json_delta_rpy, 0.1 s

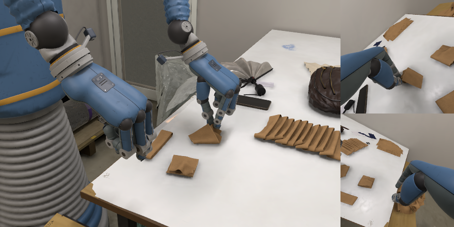R 741 -257 956, -1 14 -99, 100 -1 -1, 14, tips 26 47 198, 28 104 200, 11 70 120, -18 65 107. L 799 143 849, 2 5 -100, -100 2 -2, 0, tips 27 -56 199, 32 -81 199, 11 -72 101, -18 -69 90. Camera 1153 -800 1411, -43 77 -47, 87 49 0

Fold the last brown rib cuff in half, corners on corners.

{"right": {"position": {"x": -0.4, "y": -0.4, "z": 0.0}}, "left": {"position": {"x": 0.2, "y": -4.6, "z": 19.9}, "rotation": {"roll": 2.7, "pitch": -0.1, "yaw": -0.5}}}
